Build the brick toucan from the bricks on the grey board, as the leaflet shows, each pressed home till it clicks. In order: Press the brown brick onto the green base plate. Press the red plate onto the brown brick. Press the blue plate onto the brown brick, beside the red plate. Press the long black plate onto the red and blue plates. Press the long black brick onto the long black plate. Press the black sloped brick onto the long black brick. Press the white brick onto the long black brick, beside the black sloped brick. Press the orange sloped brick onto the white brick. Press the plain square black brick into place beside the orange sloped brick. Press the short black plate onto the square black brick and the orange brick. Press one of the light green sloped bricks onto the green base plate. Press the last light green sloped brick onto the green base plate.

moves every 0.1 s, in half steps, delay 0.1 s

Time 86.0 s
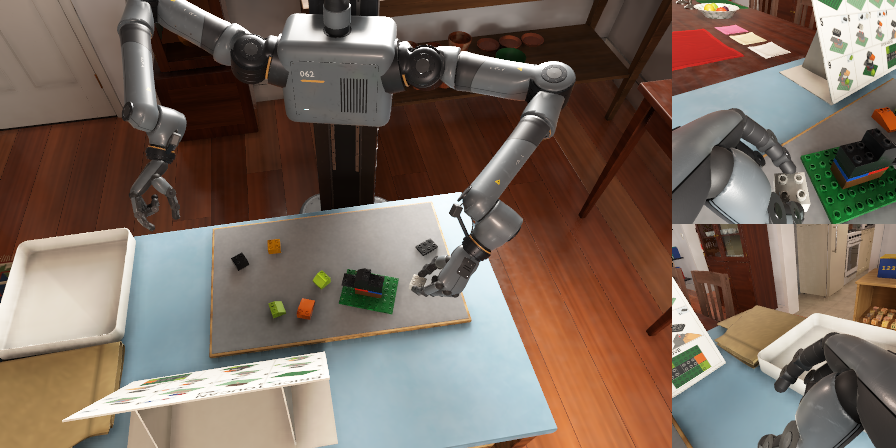C553 R393719420535574443415500448027t517516623i526576624m506544575r487540567e378651540 L540740389442578524525489596013t515474623i525433625m506456564r487458557e616676476

L434466509499482503500
L427476510499482503500
L434482509499484503500
L450488506499486503500e492508484
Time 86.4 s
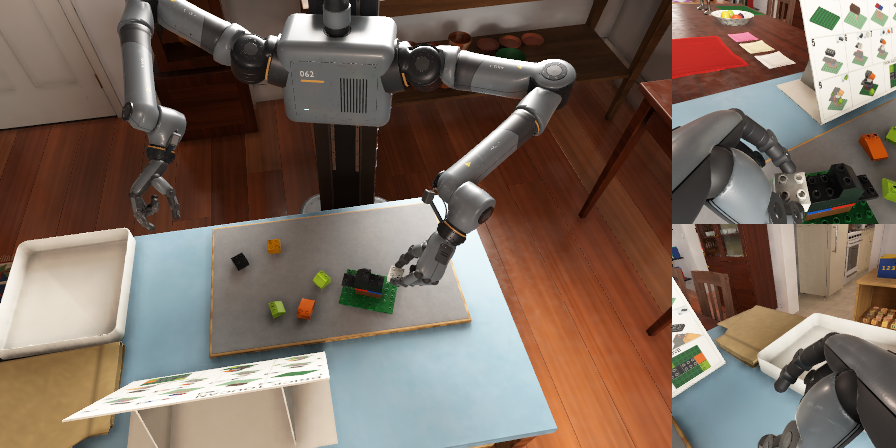C553 R393719420535574443415500448027t517516623i526576624m506544575r487540567e378651540 L526733390439578517514489599013t516474623i525433625m506456564r487458557e616674476

L469492504501490502500
L486496502
hold
L500500500
